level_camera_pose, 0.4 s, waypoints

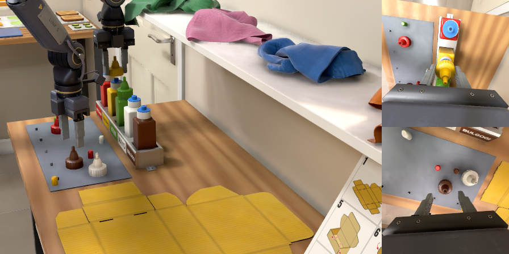R -302 595 1392, 0 100 0, 67 0 -74, 60. L -220 493 1674, 0 100 0, 91 0 41, 43. Base. Camera 678, 0 37 93, 100 0 0
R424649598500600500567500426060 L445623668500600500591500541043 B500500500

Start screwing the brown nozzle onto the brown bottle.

R424651598500600500567500426059 L445625668500600500587500549034 B499500500
